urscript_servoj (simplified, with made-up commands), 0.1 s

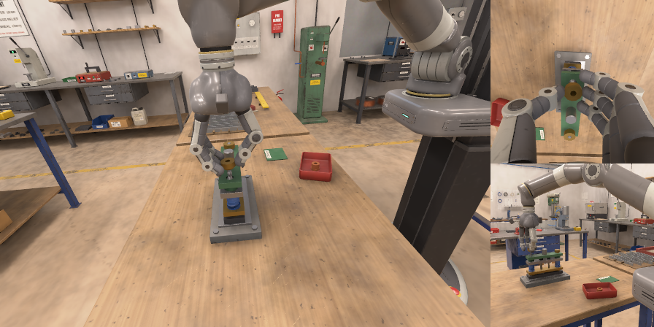R joints -33 53 -2 49 -26 92 -4, 674 389 1044, 0 0 -100, 99 15 0, 27, tips 0 -24 175, 30 20 177, 0 26 178, -30 20 176. Torso joints 783. Camera 591 803 1261, 10 -87 -48, -99 -8 -7
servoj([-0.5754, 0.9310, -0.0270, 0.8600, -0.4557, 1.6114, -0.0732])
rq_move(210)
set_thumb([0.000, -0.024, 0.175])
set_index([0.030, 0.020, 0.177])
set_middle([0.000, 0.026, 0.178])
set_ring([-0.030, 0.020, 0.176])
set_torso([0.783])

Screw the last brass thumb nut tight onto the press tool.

servoj([-0.5756, 0.9315, -0.0264, 0.8646, -0.4532, 1.6028, -0.0691])
rq_move(235)
set_thumb([0.000, -0.019, 0.173])
set_index([0.030, 0.020, 0.176])
set_middle([0.000, 0.019, 0.177])
